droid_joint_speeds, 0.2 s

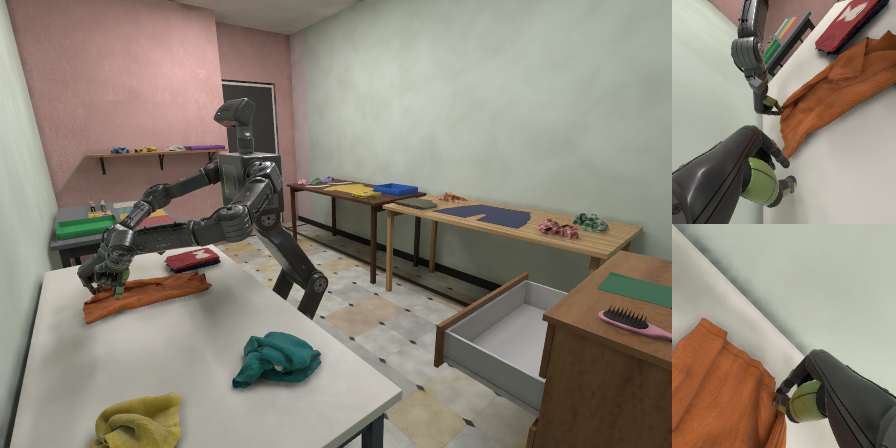R joints 71 14 -95 68 36 -65 68, 615 -72 832, 1 -16 -99, 100 0 1, 0, tips 16 38 125, 16 53 126, 7 45 63, -10 43 56, -22 42 51. L joints 67 47 -76 79 109 -51 -69, 557 189 905, 21 -7 -97, -13 99 -10, 5, tips 16 -33 124, 16 -60 125, 6 -44 74, -9 -41 66, -22 -39 59. Torso joints 457. Base. Camera 561 1328 1370, -58 -77 -27, -80 60 -2

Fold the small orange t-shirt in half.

[-0.03, -0.28, -0.09, -0.30, -0.06, -0.12, -0.07, 1.00, 0.000, 0.000, 0.000, 0.000, 0.000, 0.000, 0.000, 0.000, 0.000, 0.000, 0.000, 0.000, 0.000, 0.000, 0.000, -0.02, 0.29, 0.08, 0.24, 0.08, -0.10, 0.05, 0.95, 0.000, 0.000, 0.000, 0.000, 0.000, 0.000, 0.000, 0.000, 0.000, 0.000, 0.000, 0.000, 0.000, 0.000, 0.000, 0.000, 0.000, 0.000, 0.00]
